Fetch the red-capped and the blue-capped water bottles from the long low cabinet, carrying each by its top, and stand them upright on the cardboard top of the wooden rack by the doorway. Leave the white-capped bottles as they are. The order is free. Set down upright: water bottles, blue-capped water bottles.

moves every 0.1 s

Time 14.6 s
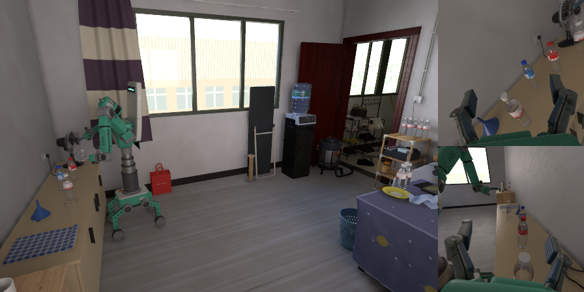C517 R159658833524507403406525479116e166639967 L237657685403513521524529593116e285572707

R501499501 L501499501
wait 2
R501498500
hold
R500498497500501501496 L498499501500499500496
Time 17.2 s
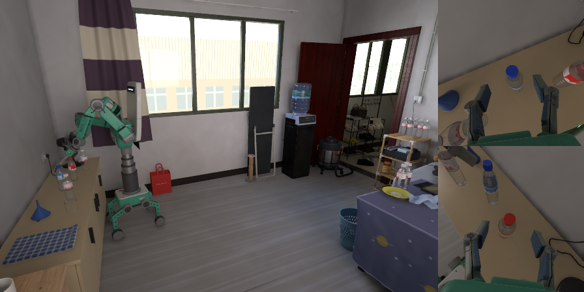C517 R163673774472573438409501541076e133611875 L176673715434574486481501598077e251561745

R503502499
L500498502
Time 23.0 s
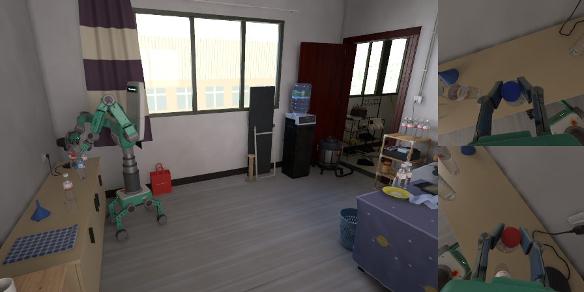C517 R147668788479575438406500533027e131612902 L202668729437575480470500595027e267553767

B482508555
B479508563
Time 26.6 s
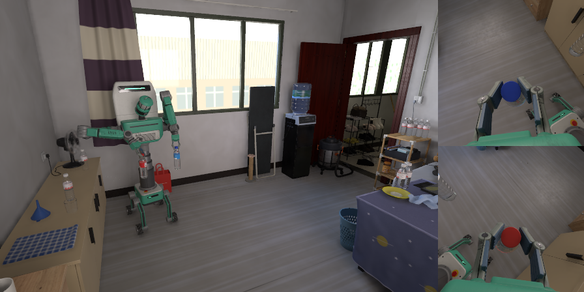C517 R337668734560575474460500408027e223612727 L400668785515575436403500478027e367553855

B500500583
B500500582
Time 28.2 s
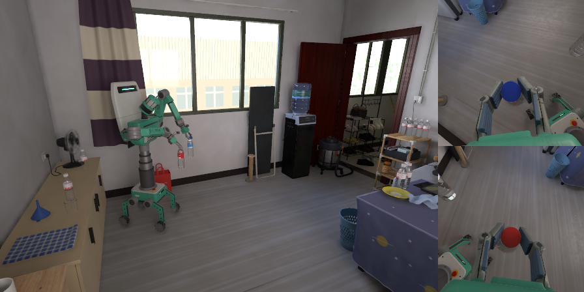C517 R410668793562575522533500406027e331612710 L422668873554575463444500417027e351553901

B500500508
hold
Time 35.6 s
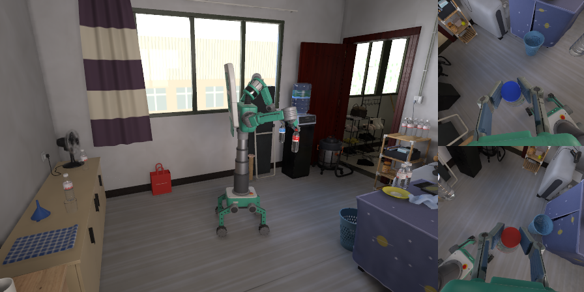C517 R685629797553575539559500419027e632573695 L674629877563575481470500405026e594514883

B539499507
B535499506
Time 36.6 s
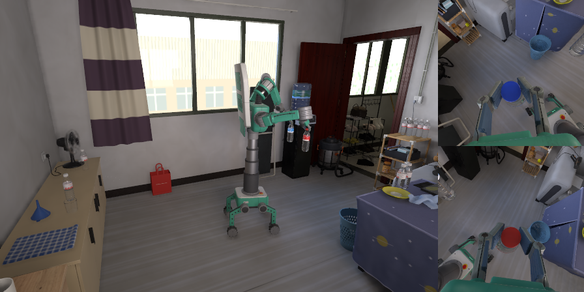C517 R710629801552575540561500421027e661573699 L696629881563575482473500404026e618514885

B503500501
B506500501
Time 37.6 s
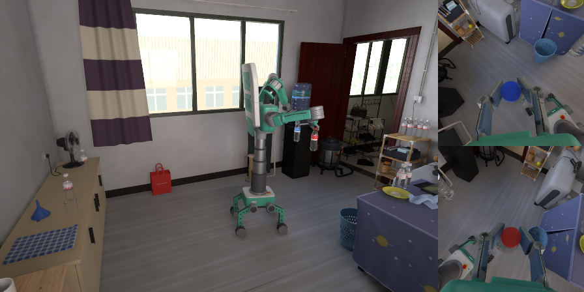C517 R732629805551575542563500422027e684573702 L717629885564575484475500403026e638514887

B543499506
B547499507
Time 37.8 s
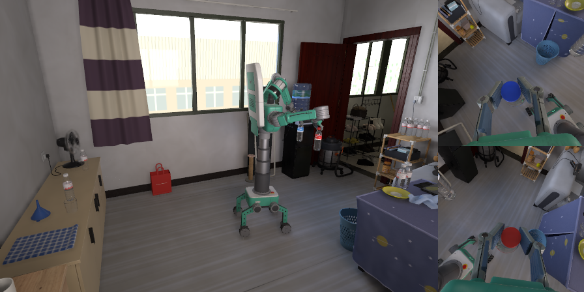C517 R742629807551575542564500423027e695573703 L726629887564575484476500403026e646514888

B550498508
B553498508
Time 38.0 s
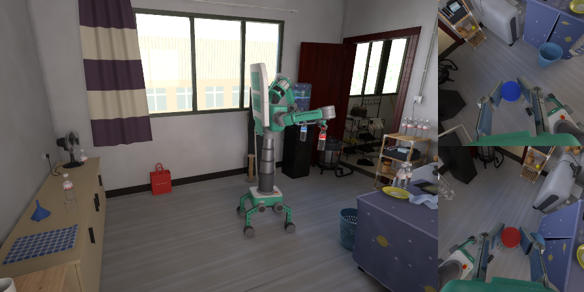C517 R754629810550575543565500424027e707573705 L736629889564575485477500403026e657514890

B556498508
B559499508
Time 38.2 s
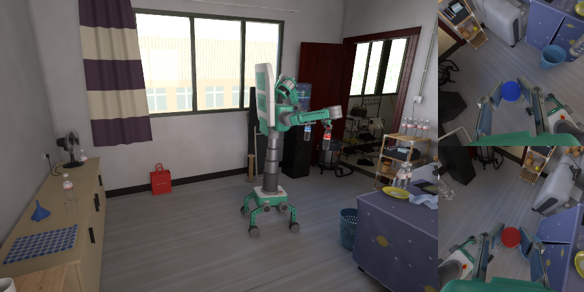C517 R767629813550575543566500424027e721573707 L748629891564575486478500402026e668514891

B562499509
B564498509
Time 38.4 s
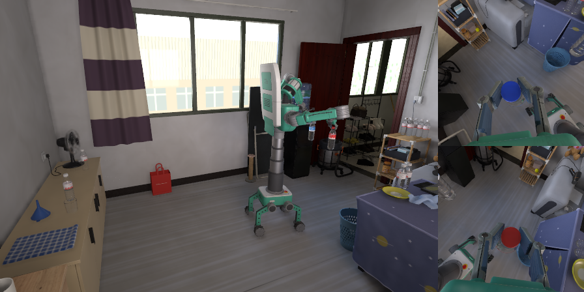C517 R780629816549575544567500425027e736573710 L761629895564575487480500402026e681514893

B566498509
B568498510
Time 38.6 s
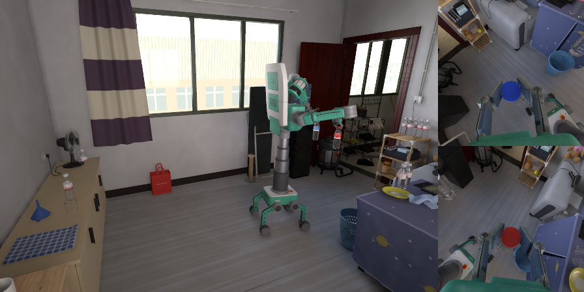C517 R795629820548575545568500426027e752573713 L775629898565575488481500402026e694514896

B570498510
B571498510
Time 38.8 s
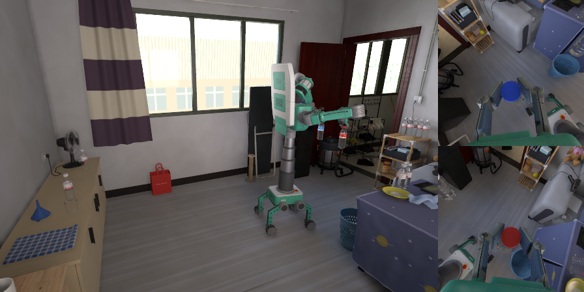C517 R811629824548575545569500427027e769573716 L789629902565575489483500402026e708514898

B573499510
B574498511
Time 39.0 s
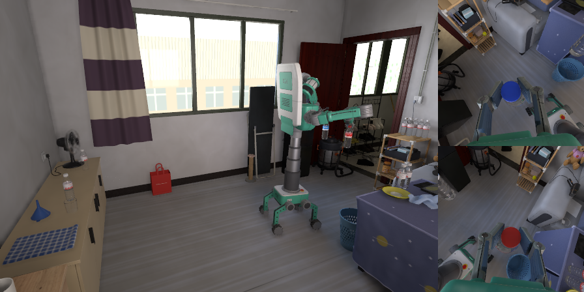C517 R827629828547575546570500428027e786573720 L804629906565575490484500401026e723514901

B574498511
B575498511
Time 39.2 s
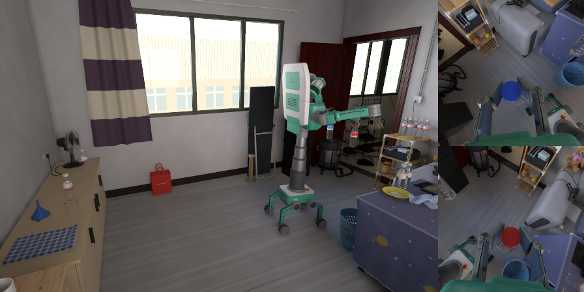C517 R843629834546575547571500430027e805573725 L819629911565575491486500401026e738514904

B575498511
B575498511
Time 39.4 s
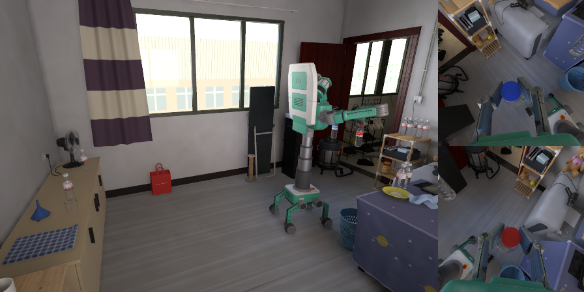C517 R860629839545575548572500431027e823573729 L834629916565575492488500401026e753514908

B575498510
B575498510
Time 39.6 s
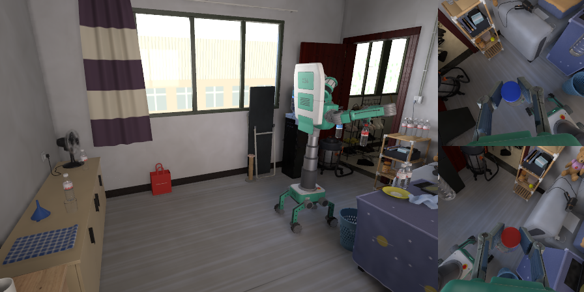C517 R876629844545575548573500432027e841573734 L849629920565575493489500401026e768514911

B574498511
B573499511
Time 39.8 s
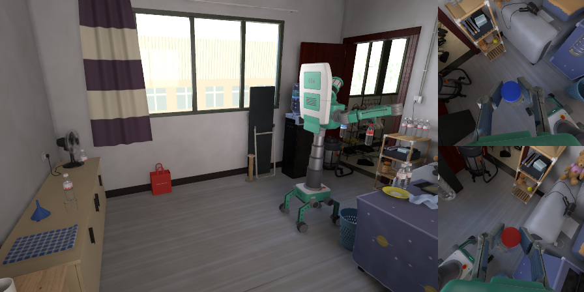C517 R892629850544575549574500433027e858573739 L864629926565575494491500400026e783514915

B571499510
B570498510
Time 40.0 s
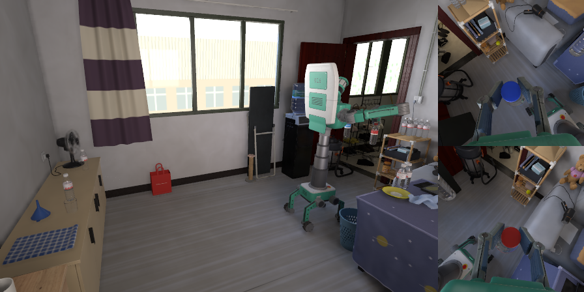C517 R907629856543575550575500434027e875573745 L878629931566575495492500400026e797514920

B569498510
B567498509
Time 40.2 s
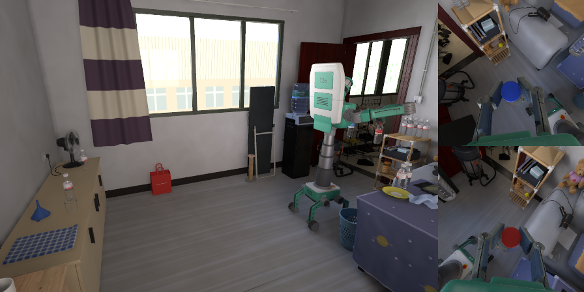C517 R921629862542575550576500436027e892573750 L891629937566575496494500400026e811514924

B564498509
B562498509
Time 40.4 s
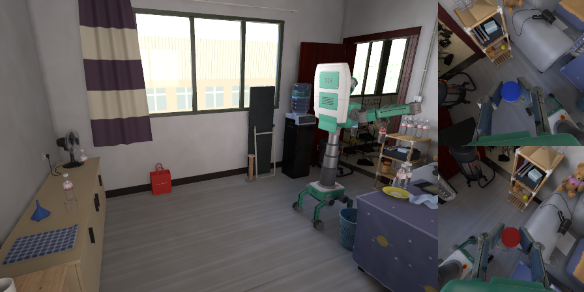C517 R935629867541575551577500437027e907573755 L904629942566575497495500400026e824514928

B560499509
B557499508
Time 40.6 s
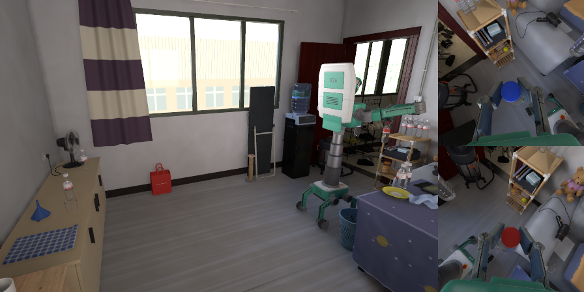C517 R947629872541575552578500438027e921573760 L915629946566575498496500400026e836514932

B554498508
B551498507
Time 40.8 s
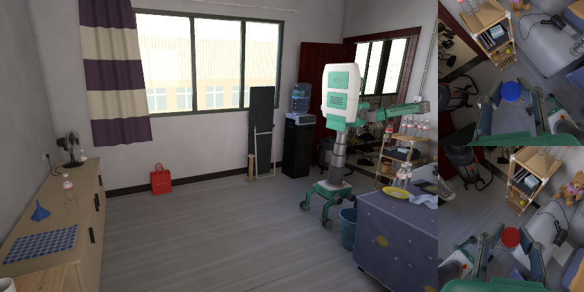C517 R959629877540575552579500439027e934573765 L925629951566575499498500400026e847514935

B547499507
B544499506
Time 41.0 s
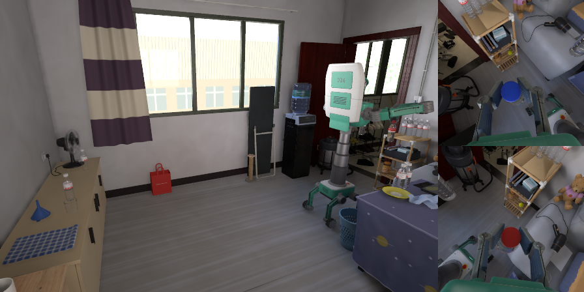C517 R968629882540575552580500439027e945573769 L934629955566575499499500400026e856514939

B541499506
B537499506
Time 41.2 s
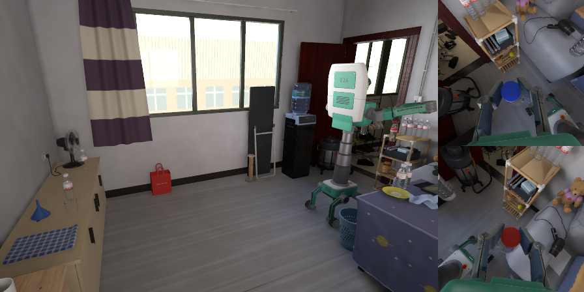C517 R976629886539575553580500440027e955573773 L942629959566575500500500400026e864514942

B532499505
B529499504
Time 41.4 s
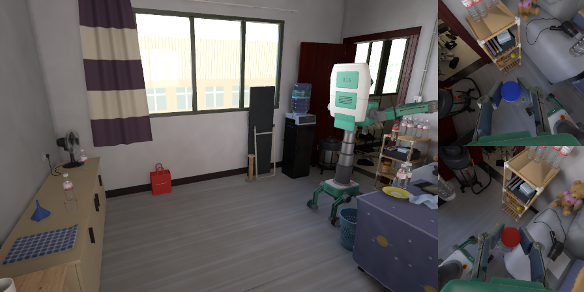C517 R983629889539575553580500441027e963573776 L948629962566575500500500400026e870514944

B525499503
B521499503
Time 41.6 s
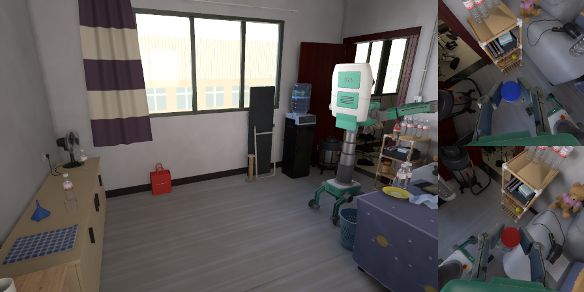C517 R988629891539575553581500441027e969573778 L952629964566575501501500400026e876514946

B517499503
B512500502
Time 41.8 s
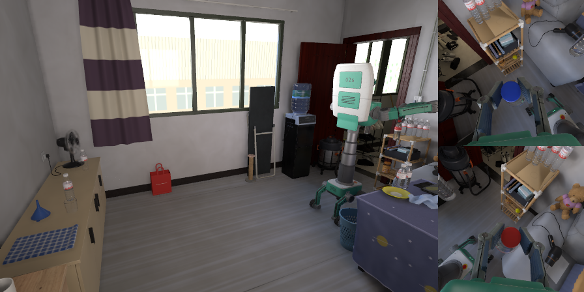C517 R991629893538575553581500441027e973573780 L955629965566575501501500400026e879514947

B508500501
hold
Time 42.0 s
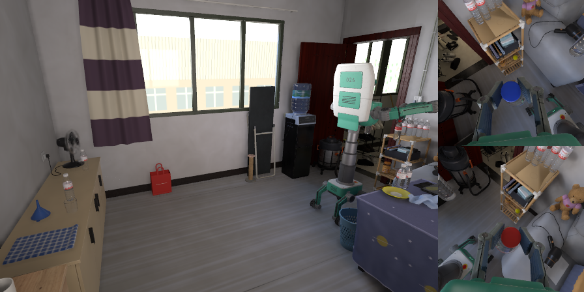C517 R992629893538575553581500441027e975573781 L956629966566575501501500400026e881514948

hold
hold
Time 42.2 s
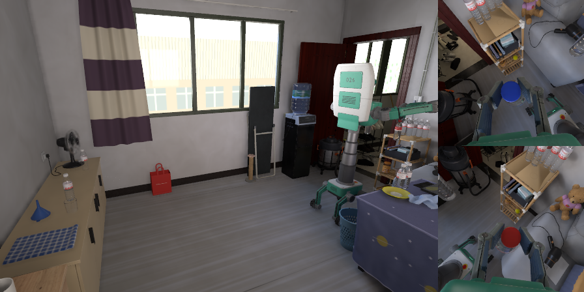C517 R992629893538575553581500441027e975573781 L956629966566575501501500400026e881514948

hold
hold
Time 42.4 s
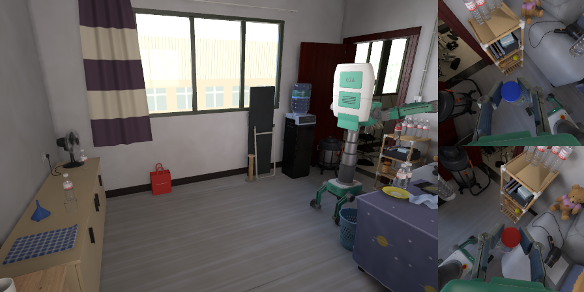C517 R992629893538575553581500441027e975573781 L956629966566575501501500400026e881514948

hold
B503500500
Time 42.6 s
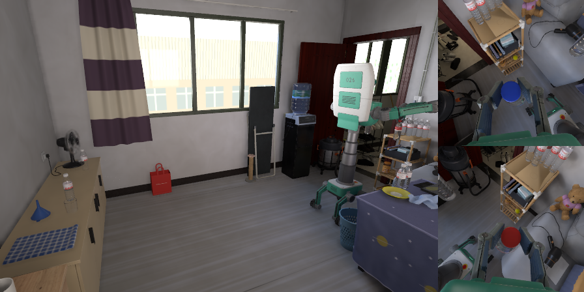C517 R992629893538575553581500441027e975573781 L956629966566575501501500400026e881514948

B510501500
B519502501
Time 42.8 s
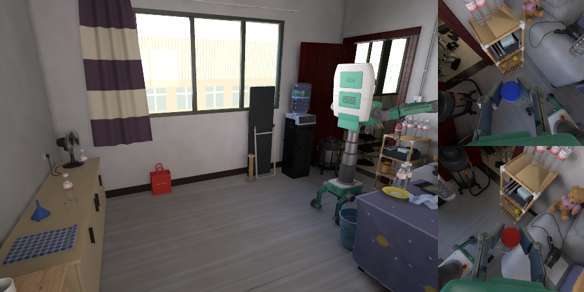C517 R994628894539575554581500441027e976573782 L958628966566575501501500400026e883514949

B528503501
B537504501
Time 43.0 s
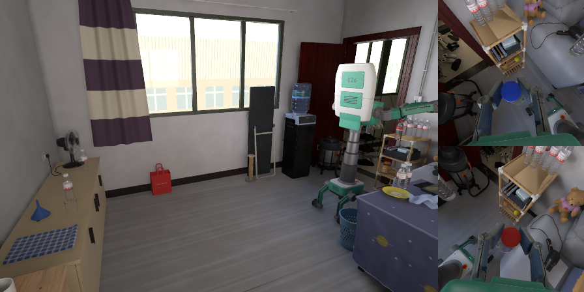C517 R998629897538575554581500442027e982573785 L962629969566575501501500400026e888514952

B544505501
B551505502
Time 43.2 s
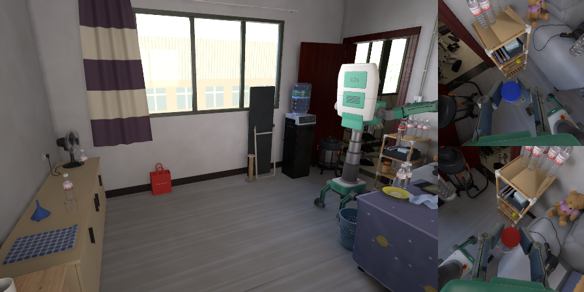C517 R999629903538575554581500442027e990573790 L973629975566575501502500400026e896514957

B557506502
B561507502
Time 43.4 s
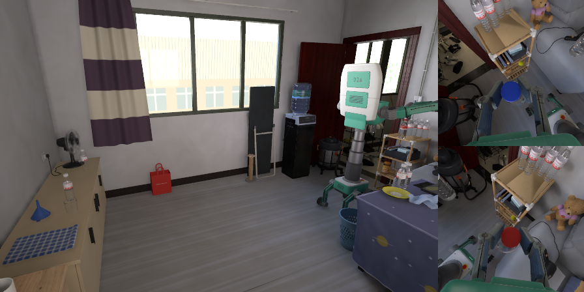C517 R999629909538575554581500442027e999573796 L984629981566575502502500400026e907514962

B565507502
B568507502
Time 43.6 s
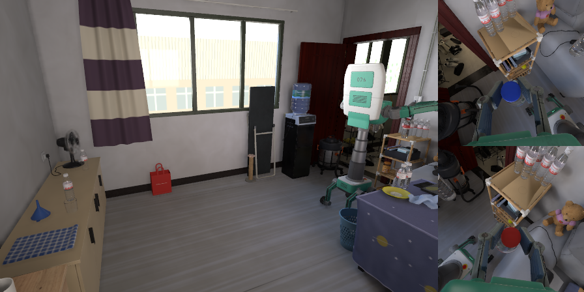C517 R999629916538575554582500442027e999573803 L997629989566575502502500400026e919514969

B569507502
B569507502
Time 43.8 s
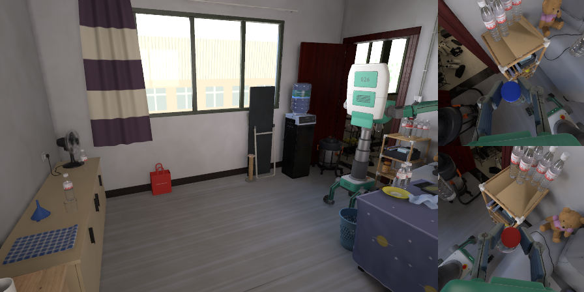C517 R999629924538575554582500443027e999573810 L999629996566575502503500400026e932514976

L497497500 B568507502
B565507502
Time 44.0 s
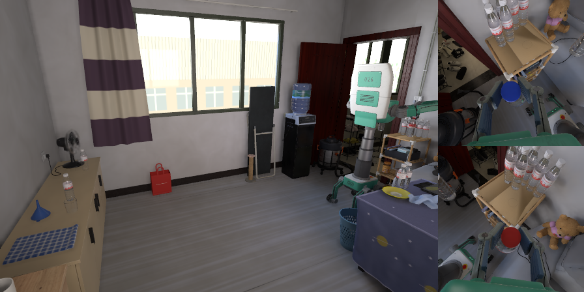C517 R999629931537575554582500443027e999573817 L999629999566575502503500400026e945514983

B561507502
B557506502
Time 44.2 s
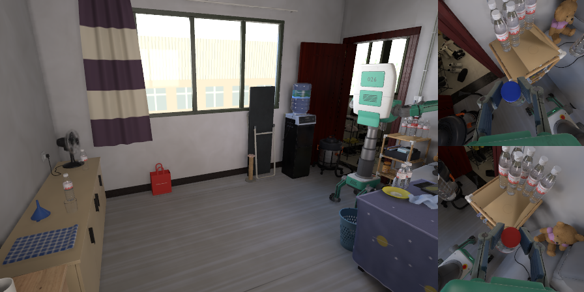C517 R999629938537575554582500443027e999573824 L999629999566575502503500400026e957514989

B551505501
B543505501
